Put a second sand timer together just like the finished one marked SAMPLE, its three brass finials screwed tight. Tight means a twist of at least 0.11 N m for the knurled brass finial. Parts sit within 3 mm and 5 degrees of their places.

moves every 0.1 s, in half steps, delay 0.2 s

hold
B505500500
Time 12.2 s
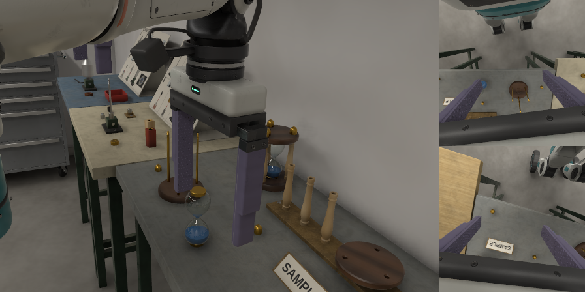C523 R503562356500600500444500583128e470500289 L447530422500600500444501583128e399476479

B517500500
B528500500
B530500500
B520500500
hold
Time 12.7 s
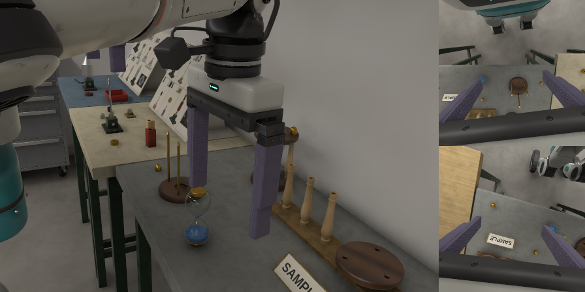C523 R512563361500600500444500583128e478500294 L456530428500600500444501583128e407476484

hold
hold
hold
hold
hold
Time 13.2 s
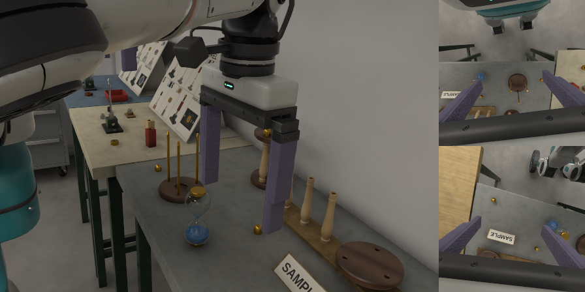C523 R513562362500600500444500583128e479500295 L457530429500600500444501583128e408476485

hold
hold
R500500498500502500500
R500502496502504500500
R500502496504506502500
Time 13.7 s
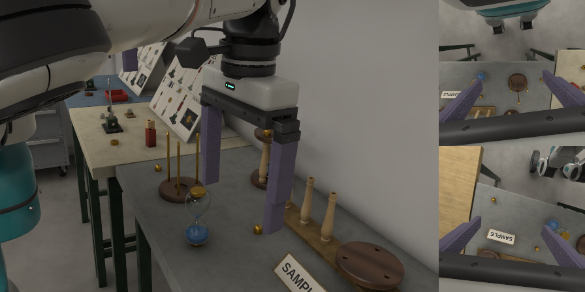C523 R513562362500600500444500583128e479500295 L457530429500600500444501583128e408476485

R500504494506508502500e493510490
R500506492506510502500
R498506492506510502500
R498508494508512504500e493524484
R498510496510514505500e491526483
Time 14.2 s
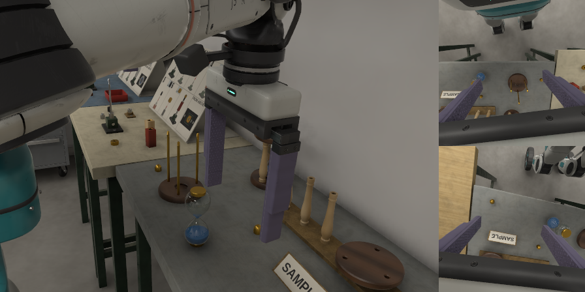C523 R513563360498600505451494587128e478505291 L457530429500600500444501583128e408476485

R498512498512514507500e493532484
R496516502512512509500e497538484
R494516508512512509500e501540488
R491516514512512509500e503546490
R489518519512510509500e506548494
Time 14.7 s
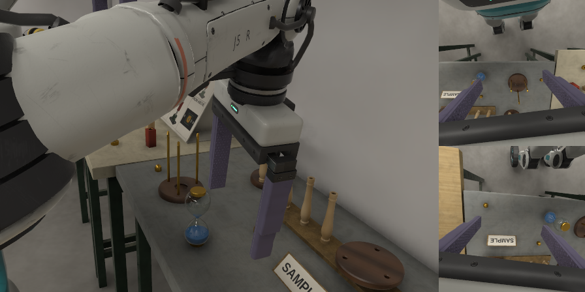C523 R512567361493598517463482591128e476514287 L457530429500600500444501583128e408476485

R489518527513508511500e512552499
R488516535513506513500e518550505
R486514541511504511500e525544513
R483514547509502511500e527546517
R481510553509498511500e533540526 Le500498498
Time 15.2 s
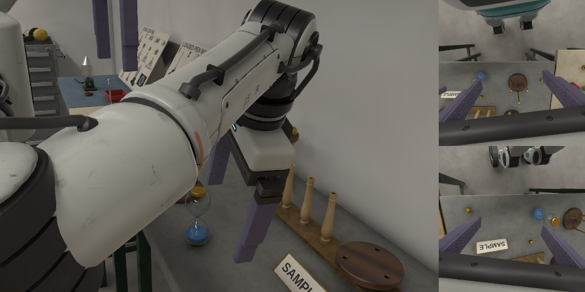C523 R508572369485594529472468590128e480528288 L457530429500600500444501583128e408476485

R481506557508496508500e536532530
R481500561506494506500e540522536
R479498559502492506500e544516544
R477496555500492504500e542508546
R477494553498490500500e538498544
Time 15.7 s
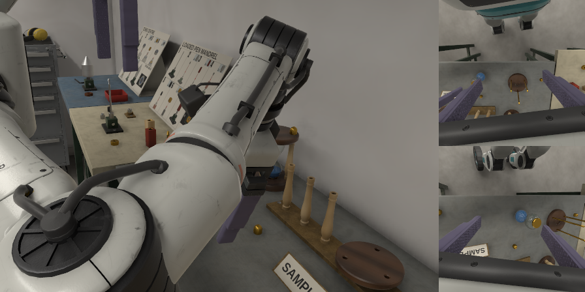C523 R503573384476591533471461587128e490536297 L457530429500600500444500583128e408476485

R479492549496490498500e538488548
R480492545492490496500e536482546
R482492539490492493500e534474548
R484490533490492493500e528468544 Le500502502
R489490527488494491500e522464541
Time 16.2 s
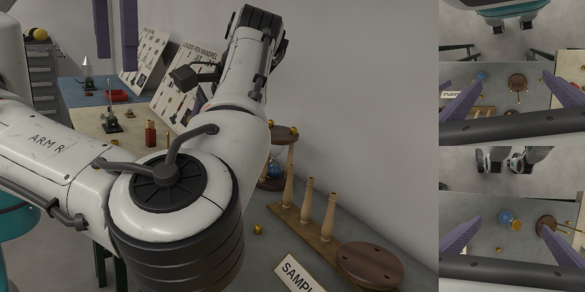C523 R497571397476594525463467587128e500532310 L457530429500600500444500583128e408476485

R493492522489494489500e518460539
R495492516489496487500e514460539
R497490512487498487500e510456533
R500490508487498487500e506454530
R504492504489500487500e503460526
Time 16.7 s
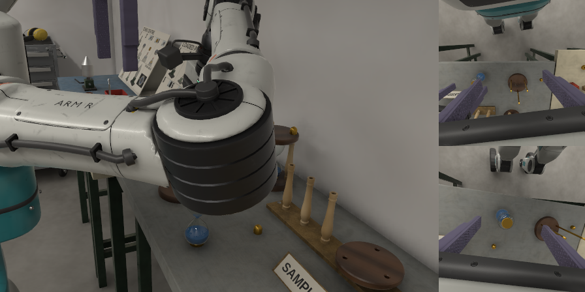C523 R495569402485598512456482588128e505521321 L457530429500600500444500583128e408476485

R506492502491500487500e501466522
R506492500491500487500e499466518
R506492500493500490500e497468516
R504494498494502492500e497476512
R504496498494502494500
